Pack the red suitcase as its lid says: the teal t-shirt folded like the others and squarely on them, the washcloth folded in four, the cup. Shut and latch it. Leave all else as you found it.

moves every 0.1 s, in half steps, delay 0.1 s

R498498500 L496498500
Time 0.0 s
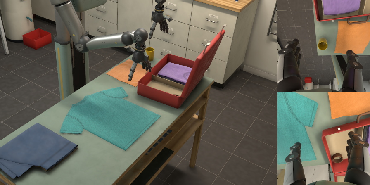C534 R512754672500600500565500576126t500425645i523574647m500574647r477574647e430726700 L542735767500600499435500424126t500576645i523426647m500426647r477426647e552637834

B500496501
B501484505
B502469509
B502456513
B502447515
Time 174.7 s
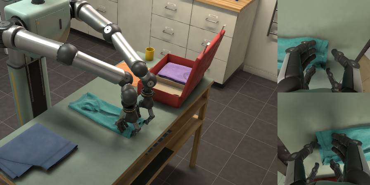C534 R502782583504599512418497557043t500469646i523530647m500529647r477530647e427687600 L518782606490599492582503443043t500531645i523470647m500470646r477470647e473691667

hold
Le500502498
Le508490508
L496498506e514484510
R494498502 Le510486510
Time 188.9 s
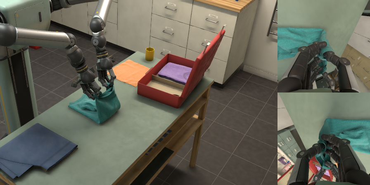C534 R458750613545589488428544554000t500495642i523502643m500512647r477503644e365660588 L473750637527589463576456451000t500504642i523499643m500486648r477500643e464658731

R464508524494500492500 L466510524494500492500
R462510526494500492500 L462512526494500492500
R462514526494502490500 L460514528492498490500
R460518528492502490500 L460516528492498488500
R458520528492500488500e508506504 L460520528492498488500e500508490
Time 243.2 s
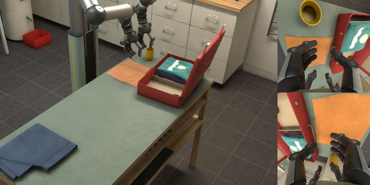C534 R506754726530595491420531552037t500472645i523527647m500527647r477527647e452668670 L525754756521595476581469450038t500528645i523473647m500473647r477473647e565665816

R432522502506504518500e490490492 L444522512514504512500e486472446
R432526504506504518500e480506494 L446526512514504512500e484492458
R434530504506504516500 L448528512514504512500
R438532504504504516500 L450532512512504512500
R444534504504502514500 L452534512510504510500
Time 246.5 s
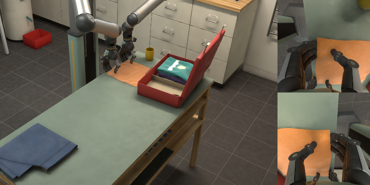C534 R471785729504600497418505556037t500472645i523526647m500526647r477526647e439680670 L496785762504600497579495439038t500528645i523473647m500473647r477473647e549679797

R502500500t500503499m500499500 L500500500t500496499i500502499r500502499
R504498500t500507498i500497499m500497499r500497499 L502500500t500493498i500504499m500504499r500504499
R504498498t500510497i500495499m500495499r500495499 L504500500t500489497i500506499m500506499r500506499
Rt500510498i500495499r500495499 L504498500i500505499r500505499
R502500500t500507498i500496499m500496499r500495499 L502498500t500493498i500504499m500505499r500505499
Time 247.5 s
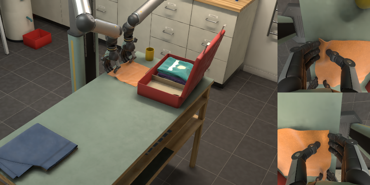C534 R473785727504600497418506556020t500481644i523519647m500519646r477519646e439679670 L498785761504600497579495439014t500514642i523483645m500483645r477483645e550679797

R502500500m500495500r500496500e506494498 L502500500t500497499i500503500m500503500
R504500500t500502500m500499500r500499500 L502498500t500497499i500503500m500503500r500503500
R504498500t500506498i500497499m500497499r500497499 L504498500t500497500i500503500m500503500
Rt500509496i500495498m500495498r500495498 L504498498t500497500r500503500
R502500500 Lt500497500i500502500m500502500
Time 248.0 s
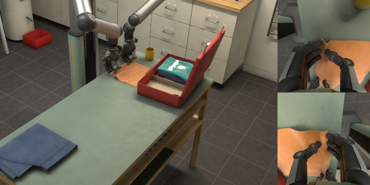C534 R474785727504600497418506556013t500485644i523514646m500515646r477515646e440678670 L499785760504600497579495439007t500511642i523487645m500487645r477487645e550679798

R504500498t500506498 L502500498i500502500m500503500r500503500
Ri500498500m500498500r500498500 L504500500t500497500i500503500
R502498500 L504498500m500503499r500503499
R502498500r500498500 Lt500497499i500503500m500503499
Rt500503500i500498500m500497500 Lt500497499m500504499r500503500
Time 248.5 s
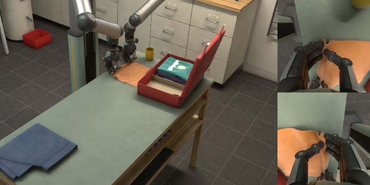C534 R475785726504600497418505556003t500492642i523510645m500512646r477510645e440678670 L500785760504600497579495439002t500508642i523490645m500488646r477490645e550678798

Rt500503499m500497499r500498500 Lt500497499r500502500
Ri500498500m500496499r500498500 Lt500496499i500501500
Rt500503499r500498500 Li500501500m500505499
Li500502500r500501500
Rt500504499i500499500 Lr500502500
Rm500495499r500498500 Lt500495498
Ri500499500 Lm500506498
R500496502 L500498502r500502499
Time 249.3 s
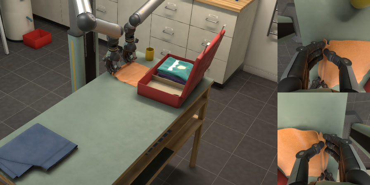C534 R475785726504600497418506556002t500493643i523507645m500512646r477508646e440678670 L500785760504600497579495439001t500508643i523494645m500489646r477493645e550678798

R500492502t500504498i500498500m500494498r500497499 L500494502i500501499
R500488502t500505498 L500488502
R500484502 L500482502500498500500
R500478500 L500476502e508484496
R502472500 L502472502500498500500e510480496
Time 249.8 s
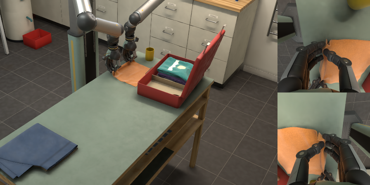C534 R475782726505600497418506556001t500493643i523505645m500512647r477506645e441677669 L500782759504600497580495440001t500508643i523495644m500489646r477494645e551676797

R502464500m500494498 L502466502500498500500e510478496
R504456498 L504458500500498500500
R506448496 L506448498500496500500
R508438494 L508438496498496498500e514458490
R510432492498500498500 L508430494e514436478
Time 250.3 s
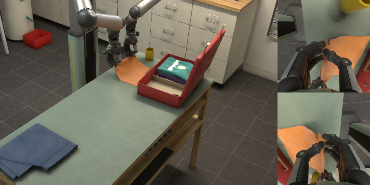C534 R477769725505600497418506556001t500493643i523505645m500512647r477506645e442670667 L501769759505600497581494442001t500508643i523495644m500489646r477494645e554668796

R512428490e524442486 L510426492500498498500e512424476
R512428490e536422488 L512430492500496498500e510416476
R514432490498500500500e536418490 L512434492e508424484
R516438490e522432492 L514438492e508430490
R518442488e514434494 L518442490e506426492
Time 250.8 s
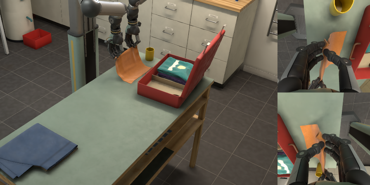C534 R480752722506600496418508556001t500493643i523505645m500512647r477506645e448655664 L504752756506600496582493444001t500508643i523495644m500489646r477494645e556651791

R518444484e508436494 L518444488500500498500e502434500
R520448484498500500500e504444494 L518448486e506452506
R520452484e500452496 L518452486
R520456484 L520456484
R520460486e498448500 L520462486
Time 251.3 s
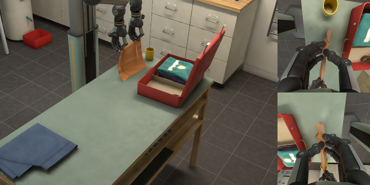C534 R485738717507600495418508556001t500493643i523505645m500512647r477506645e450640663 L509738752507600496582492444001t500508643i523495644m500489646r477494645e558636791

R520464486e496452498 L518464486e500466506
R518470488e494470500 L516470488498500498500e498458502
R514476490500502498500 L514476490e496462502
R508482494 L508482494e500476504
Le502490504
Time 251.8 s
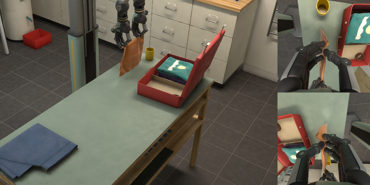C534 R490730713507600496418509557001t500493643i523505645m500512647r477506645e447629662 L514730747507600495582491444001t500508643i523495644m500489646r477494645e558625792

R500498502
hold
L500498504
hold
hold
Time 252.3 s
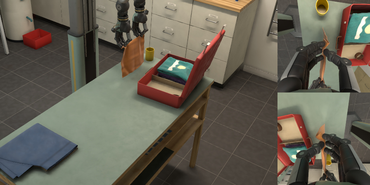C534 R490730713507600496418509557001t500493643i523505645m500512647r477506645e447629662 L514730747507600495582491444001t500508643i523495644m500489646r477494645e558625792

hold
hold
hold
hold
hold
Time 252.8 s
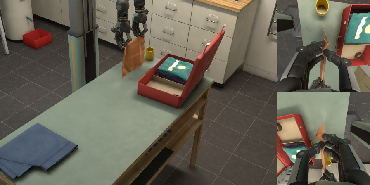C534 R490730713507600496418509557001t500493643i523505645m500512647r477506645e447629662 L514730747507600495582491444001t500508643i523495644m500489646r477494645e558625792

hold
hold
hold
hold
hold
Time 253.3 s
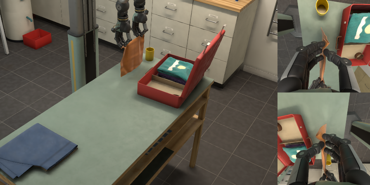C534 R490730713507600496418509557001t500493643i523505645m500512647r477506645e447629662 L514730747507600495582491444001t500508643i523495644m500489646r477494645e558625792

hold
hold
hold
hold
hold
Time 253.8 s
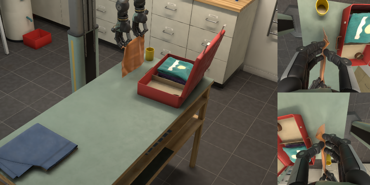C534 R490730713507600496418509557001t500493643i523505645m500512647r477506645e447629662 L514730747507600495582491444001t500508643i523495644m500489646r477494645e558625792

hold
hold
hold
hold
hold
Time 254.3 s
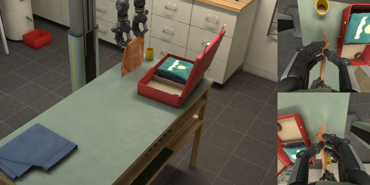C534 R490730713507600496418509557001t500493643i523505645m500512647r477506645e447629662 L514730747507600495582491444001t500508643i523495644m500489646r477494645e558625792

hold
hold
hold
hold
hold
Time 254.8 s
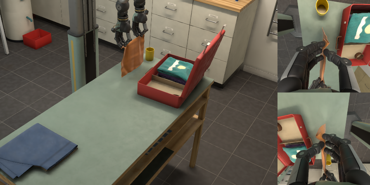C534 R490730713507600496418509557001t500493643i523505645m500512647r477506645e447629662 L514730747507600495582491444001t500508643i523495644m500489646r477494645e558625792

hold
B500497500
B500491500
B500482500
B500473500
B501465500
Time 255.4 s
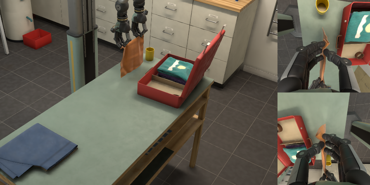C534 R489730711507600495418509557001t500493643i523505645m500512647r477506645e445629659 L513730745507600495582491444001t500508643i523495644m500489646r477494645e555625789

B501458500
L496500498 B500452500
B500446500
B501442500
B501439499
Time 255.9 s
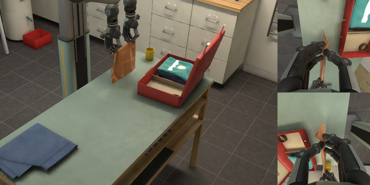C534 R473730688507600495418509557001t500493643i523505645m500512647r477506645e428629634 L497730722507600495582491444001t500508643i523495644m500489646r477494645e539625764

B501436499
L498498500 B501435500
B501437500
B500437500
B500441500
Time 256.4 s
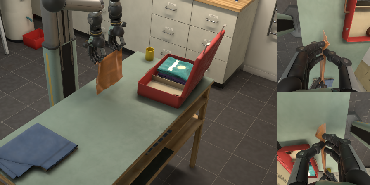C534 R455730661507600496418509557001t500493643i523505645m500512647r477506645e412629611 L479730696507600495582491444001t500508643i523495644m500489646r477494645e523625741

B501445500
B501450499
B500455500
B500461500
B500469500
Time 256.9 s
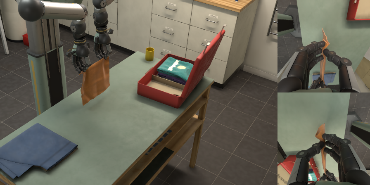C534 R439730637507600496418509557001t500493643i523505645m500512647r477506645e396629587 L462730672508600495582491444001t500508643i523495644m500489646r477494645e506625717

B500477500
B500486500
hold
hold
hold
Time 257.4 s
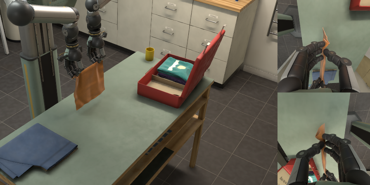C534 R432730629507600496418509557001t500493643i523505645m500512647r477506645e390629578 L456730663508600495582491444001t500508643i523495644m500489646r477494645e500625709

hold
hold
hold
hold
hold
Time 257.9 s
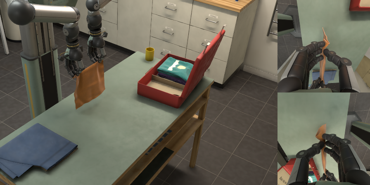C534 R432730629507600496418509557001t500493643i523505645m500512647r477506645e389629578 L456730663508600495582491444001t500508643i523495644m500489646r477494645e500625708

hold
hold
hold
hold
hold
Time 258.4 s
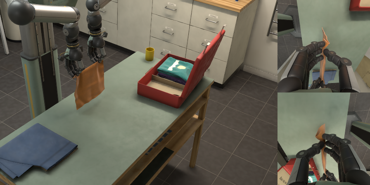C534 R433730629507600495418509557001t500493643i523505645m500512647r477506645e389629578 L456730663507600495582491444001t500508643i523495644m500489646r477494645e500625708

hold
hold
R500506502 L500506502
R500512502 L500512502
R500518502500500502500 L500518502500500502500
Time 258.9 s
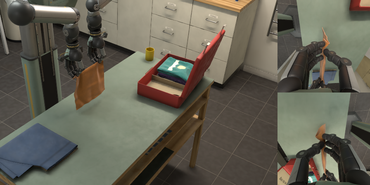C534 R433731629507600496418508557001t500493643i523505645m500512647r477506645e390631578 L456731663508600495582491444001t500508643i523495644m500489646r477494645e500626708

R502520500 L500520502
R502520500500498502500 L502522500502500502500
R504520500 L506520498502500502500
R510518496500500502500 L510520496
R518518490 L518518490500500502500
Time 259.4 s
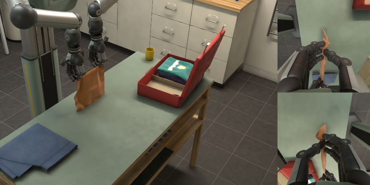C534 R434737628506600496418507556001t500493643i523505645m500512647r477506645e391634578 L457737662506600496582493444001t500508643i523495644m500489646r477494645e500629708

R526518484502500502500 L526516486
R530518482 L532518482500500502500
R530518482 L530520482
R528522484500500500500 L528522482500500502500
R528524484502500502500 L528524482
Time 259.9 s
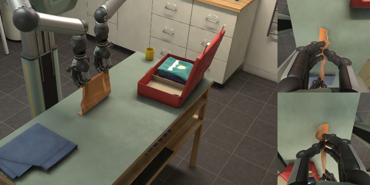C534 R442743622504600497418505556001t500494643i523505645m500512647r477506645e393638579 L466743657504600497582495443001t500508643i523495644m500489646r477494645e501634709

R528526484 L528526482500500502500
R528528482e518508508 L526528484
R526528482500500500500e518510508 L526528484500500500500e494516488
R526526484500500502500 L526528484502500500500
R524526486 L526526484502500502500
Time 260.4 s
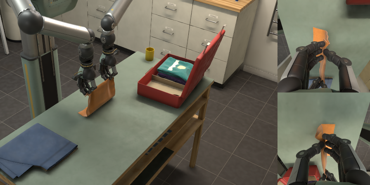C534 R449750618502600498417503556001t500494643i523505645m500512647r477506645e397640581 L473750652503600498582497443001t500508643i523495644m500489646r477494645e501638708

R522530486502500502500 L522528486
R524528486 L524528486
R522526488 L522528488500500502500
R520526488500500500500 L520526488
R516522490 L516522490
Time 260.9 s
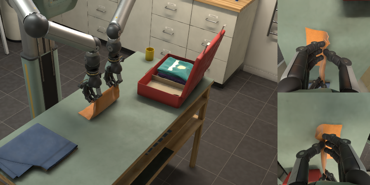C534 R456758613501600499417501556001t500494643i523505645m500512647r477506645e401645583 L479758648500600500582499443001t500508643i523495644m500489646r477494645e499643705

R514520492 L514520490500500500500
R512518494500500502500 L512518492
R510516494 L510514494
L506508498
hold
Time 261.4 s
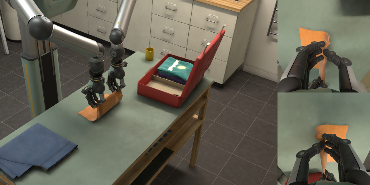C534 R459764610499600500417500556001t500494643i523505645m500512647r477506645e405649586 L483763645500600500582500443001t500508643i523495644m500489646r477494645e497647703

L498498504
hold
R500498502
hold
R498500504 L498500504
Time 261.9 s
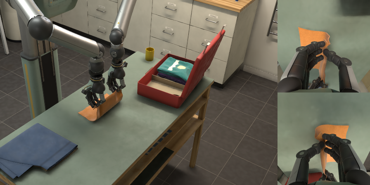C534 R459763610500600500417500556001t500494643i523505645m500512647r477506645e405649586 L483764645500600500582500443001t500508643i523495644m500489646r477494645e497648703

R492502508 L494502508500500502500
R488504512 L488504512
R486506514502500502500 L486506514502500502500
R484510516 L484510516
R482512516502500502500 L482512516502500502500
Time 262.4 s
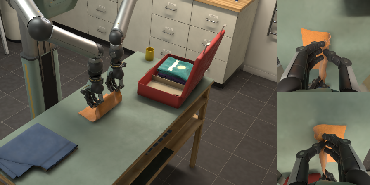C534 R456765613499600501418498557001t500494643i523505645m500512647r477506645e404650586 L480765647499600501582501443001t500508643i523495644m500489646r477494645e497649704

R480512518 L482514518
R478512518502500504500 L480514518502500504500
R478514518 L480514518
R480516520502500502500 L482516518502500502500
R480518520502500502500 L480518520502500502500
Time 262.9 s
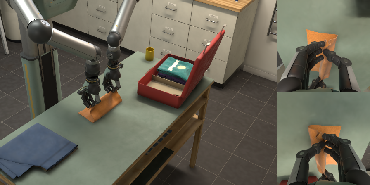C534 R451770618496600503418495556001t500494642i523505645m500512647r477506645e403654586 L475770652496600503582505443001t500507643i523495644m500489646r477494645e497652705

R478518518502500504500 L480518518502500504500
R480518518 L482518518
R482518518502500502500e506510506 L482518518502500502500
R482518518502500504500 L482520516502500504500
R482518516 L484518514e496512500
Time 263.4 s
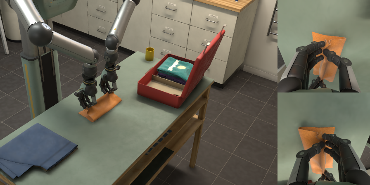C534 R446775622494600504418492556001t500494642i523505645m500512647r477506645e403656586 L470775656494600505582508443001t500507643i523495644m500489646r477494645e497656705

R484518514502500502500 L486518514500500502500e496508498
R486516512 L486516514502500502500
R488514510500500502500 L488514512
R490510510500500502500 L492512510
R494506508 L494508506500500502500
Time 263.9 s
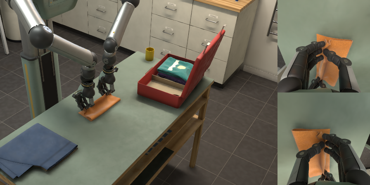C534 R443780624491599505418490556001t500494642i523505645m500512647r477506645e404660588 L467780658492599506582510444001t500507643i523495644m500489646r477494645e496659705

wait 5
L500498502
hold
hold
R498502502498500496500 L500500504496500494500
R498504504494500492500 L498502504494500490500e502510508
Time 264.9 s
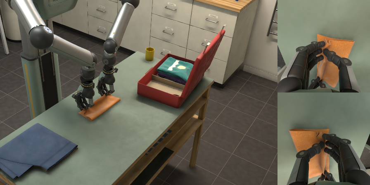C534 R442781625492600505418490556001t500494642i523505645m500512647r477506645e404661588 L467781659491599506582510444001t500507643i523495644m500489646r477494645e495660705

R498502504492500490500 L498502506494500490500
R498500504494500492500 L498502506494500492500e504516514
R498500502496500494500 L498500504
R498500502 L498500504498500498500
R498500504t500502499i500501500m500494498r500500501 L498500504498500498500t500497499i500499501m500505499r500499501
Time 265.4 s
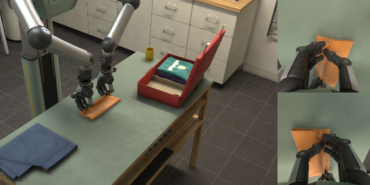C534 R442781625499600501418499557001t500494642i523505645m500512647r477506645e402661587 L467781659498600501582502443001t500507643i523495644m500489646r477494645e496662708

R496500504t500497501i500504501m500497499r500503501 L496500504
R496498504500500498500t500493502i500507501m500500499r500506501 L494498504t500499500i500498501m500503499r500498501
R494498504i500505501m500499500r500505501 L494498506t500503501i500496501m500501499r500496501
R494498506t500491502i500507501m500504500r500507501 L494498506t500509502i500491502m500496500r500492501
R494498506t500496501i500503500m500502500r500503500 L494500506500500498500t500505502i500496501m500499500r500496501
